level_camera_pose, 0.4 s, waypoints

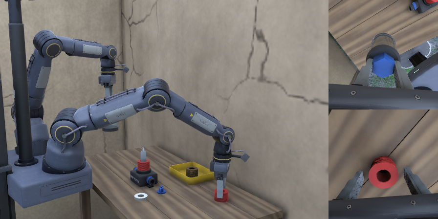R 219 551 1294, -1 100 0, -28 0 -96, 76. L -267 248 1677, 0 100 0, -8 0 -100, 37. Base. Camera 589, 0 18 98, 100 1 0
R555638574499600500472500404076 L433562669500600500492500400037 B500500500

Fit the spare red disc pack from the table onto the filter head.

R555641573499600500472500404076 L433562669500600500492500400027
